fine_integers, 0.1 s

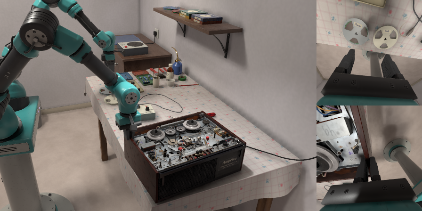R 569 -438 154, 0 -1 -100, -98 -20 0, 9. L 588 294 187, 0 0 -100, 12 -99 0, 70. Camera 390 -1438 825, 26 85 -46, 96 -28 2
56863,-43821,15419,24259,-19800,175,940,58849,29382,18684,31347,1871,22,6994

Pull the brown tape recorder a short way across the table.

56515,-43887,15419,24224,-19786,50,0,58797,29394,18720,31345,1876,32,6994
